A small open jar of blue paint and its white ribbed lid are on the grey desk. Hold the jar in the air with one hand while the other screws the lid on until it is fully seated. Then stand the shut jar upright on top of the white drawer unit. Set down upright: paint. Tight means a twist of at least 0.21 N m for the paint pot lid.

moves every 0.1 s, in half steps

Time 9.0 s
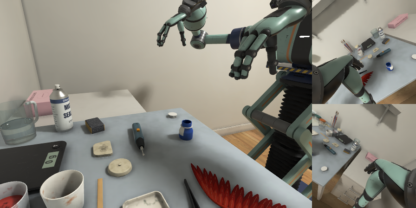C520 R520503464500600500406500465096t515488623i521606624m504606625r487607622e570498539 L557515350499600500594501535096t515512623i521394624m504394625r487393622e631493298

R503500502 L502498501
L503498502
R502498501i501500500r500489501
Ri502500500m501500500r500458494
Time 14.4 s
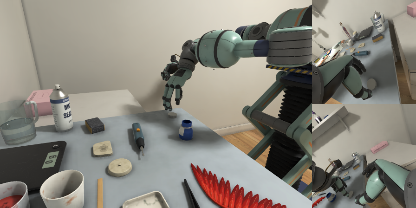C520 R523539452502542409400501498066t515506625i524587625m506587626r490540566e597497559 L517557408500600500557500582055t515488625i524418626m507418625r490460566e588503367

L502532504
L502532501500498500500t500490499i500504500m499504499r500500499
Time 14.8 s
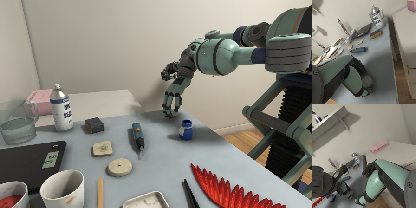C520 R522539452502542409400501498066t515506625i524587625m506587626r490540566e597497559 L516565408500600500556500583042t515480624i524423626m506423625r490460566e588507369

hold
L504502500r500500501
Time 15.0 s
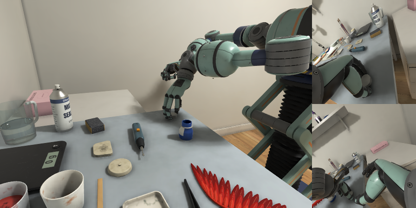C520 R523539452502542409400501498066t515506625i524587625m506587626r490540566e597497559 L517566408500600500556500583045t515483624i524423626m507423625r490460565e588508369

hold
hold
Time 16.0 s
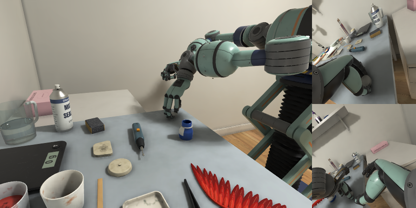C520 R523539452502542409400501498066t515506625i524587625m506587626r490540566e597497559 L516566408500600500556500583031t514479625i524433626m507432626r490460566e588508369

Lt501487497i499505498m499504498r500500498
Lt502477494i498510497m499509496r500500497
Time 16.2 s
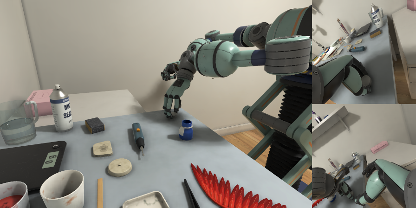C520 R523539452502542409400501498066t515506625i524587625m506587626r490540566e597497559 L516566408500600500556500583031t515478625i524434626m506432625r490460566e588508369

Lt503469490i498514496m499513495
Lt503471491i498514496m500513495r500500497
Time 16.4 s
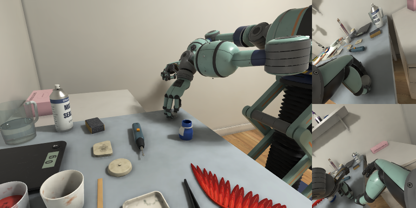C520 R523539452502542409400501498066t515506625i524587625m506587626r490540566e597497559 L516566408500600500556500583028t515476624i523434625m506433625r490460564e588508369

Li498516495m500514495r500500497
R514506504 L504496500
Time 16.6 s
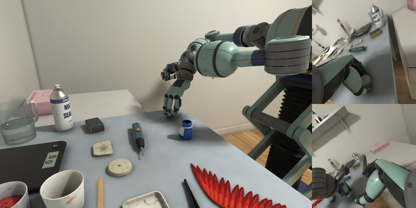C520 R523539452502542409400501498066t515506625i524587625m506587626r490540566e597497559 L516566408500600500556500583027t515476624i524434625m506433625r490459562e588508369

R512510491499502502500 L504480500r500500497
R510512471 L503456499
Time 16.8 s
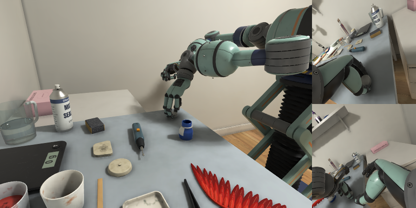C520 R522539450501542409400501499066t515506625i524587625m506587626r490540566e596498559 L516565408500600500556500583027t515476624i524434625m506434625r490460561e588507369

R508516451 L503430499
R506518436499500502500 L505412499t502471490i498515495r500499497e495454501
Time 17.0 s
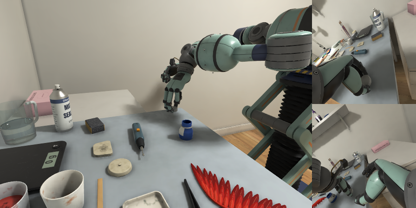C520 R522541445501541409400501499066t515506625i524587625m506587626r490540566e593504557 L516558408500600500556500583027t515476624i524435625m506434625r490459559e588503368

R506518429498500503500 L514410485501490498500e496450495
R505520426 L521414469501478498500e498452487
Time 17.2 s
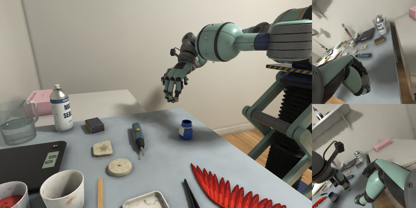C520 R523543437501541409400500499066t515506625i524587625m506587626r490540566e589513553 L517548407500600500554500584027t514476624i524435625m506434625r490459557e587497366

R505518426 L532434447500472500500r500499499e505452468
R504516428499502502500e457572436 L541450432500470500500e507452453
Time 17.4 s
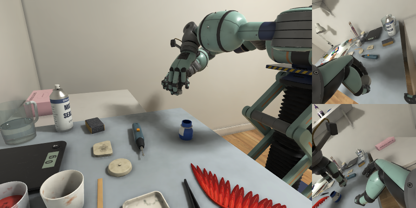C520 R523545429501540409400499499066t515506625i524587625m506587626r490540566e585520548 L520540401500600500545500589027t514476624i524435625m506434625r490458557e588491362

R504520428 L548462424499468497500e512466446
R501514428 L548460421498468499500e516456447
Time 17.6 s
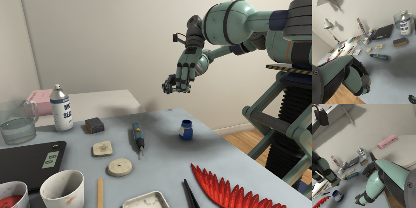C520 R523547421500540408400499499066t515506625i524587625m506587626r490540566e581527542 L525535393500600501534500594027t514476624i524435625m506434625r490458556e590486355

R507524427 L550470421498468499500e523446446
R503520429 L547466423500468500500e525440454
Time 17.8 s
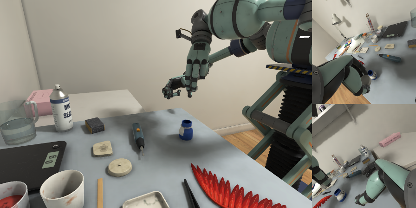C520 R523550413500540408400499499066t515506625i524587625m506587626r490540566e578534535 L530532384500600500523500597027t514476624i524435625m506433625r490458556e592479349

R504516428 L544466428501470498500e525444463
R504518428 L541472436501474498500e524450472
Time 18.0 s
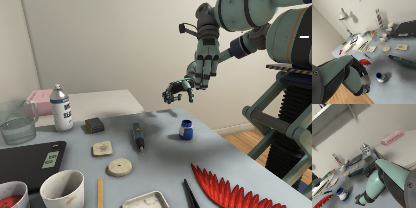C520 R523552405500540408400499499066t515506625i524587625m506587626r490540566e576539527 L535529377500600500511500599027t514476624i524435625m506433625r490458556e596472343

R504518428 L533476450499478497500e522456483
R503518429499502502500 L523482465499484497500e513474494
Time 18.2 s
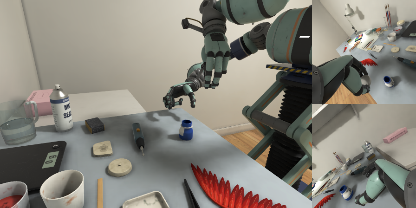C520 R523554396500540408400499499066t515506625i524587625m506587626r490540566e574543520 L538526371500600500503500600027t514476624i524435625m506433625r490458556e599466340

R503516434 L513490482500492500500e503492499
R505516442
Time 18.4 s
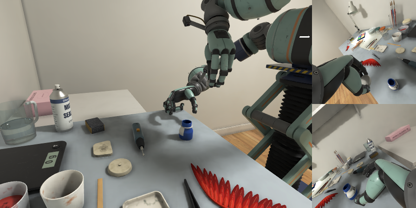C520 R523556389499540408400499500066t515506625i524587625m506587626r490540566e573547512 L539525368500600500499500600027t514476624i524435625m506433625r490458556e601463339

R504510455
R503508469
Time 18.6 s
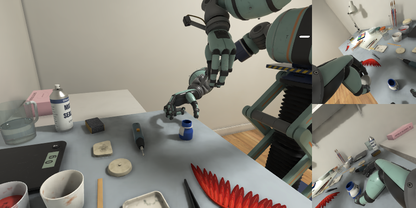C520 R523557383499540408400499500066t515506625i524587625m506587626r490540566e573550507 L539525368500600501499499600027t514476624i524435625m506433625r490458556e601463339

R502502485
hold
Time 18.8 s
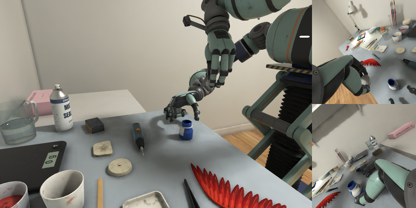C520 R523558381499540408400499500066t515506625i524587625m506587626r490540566e572551505 L539525368500600500499500600027t514476624i524435625m506433625r490458556e601463339

hold
Lt504472491r500499499
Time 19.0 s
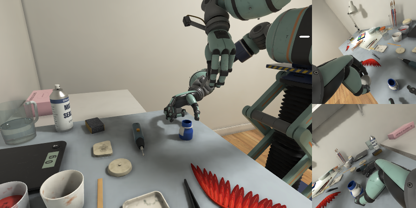C520 R523558381499540408400499500066t515506625i524587625m506587626r490540566e572551505 L539525368500600500500500600027t514476624i524435625m506433625r490458556e601463339

hold
R503498502
